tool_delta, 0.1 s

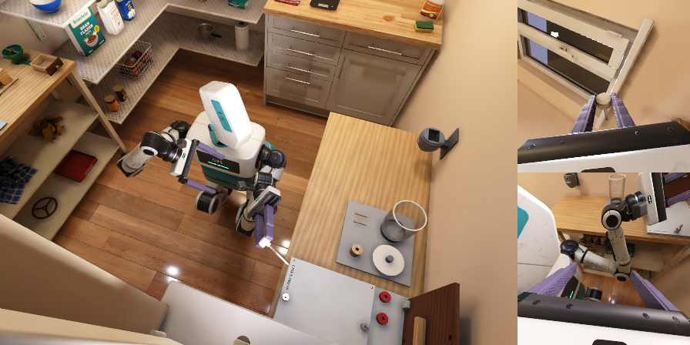R -154 962 575, 73 68 -3, -20 17 -96, 128. L 19 853 287, 0 -33 -95, -56 78 -27, 36. Base. Camera 1982, 0 86 52, 100 0 0

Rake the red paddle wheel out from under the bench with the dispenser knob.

R500500500 L500565508484506525490 B500500500
